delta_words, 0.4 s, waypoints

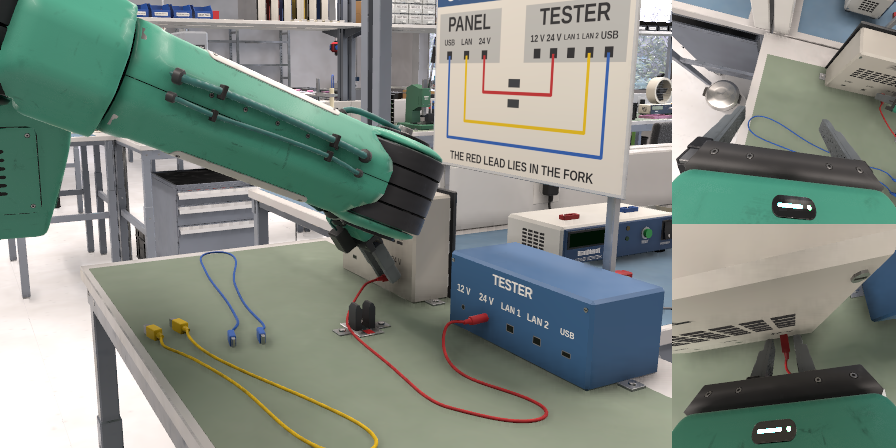R 81 323 1156, 48 84 25, 45 0 -89, 28. L -210 164 1369, 53 79 30, 49 1 -87, 110. Base. Camera 368, 0 21 98, 100 0 0

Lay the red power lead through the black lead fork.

R left 2 up 6 near 2 open 1 L right 0 tipaway 0 B500500500
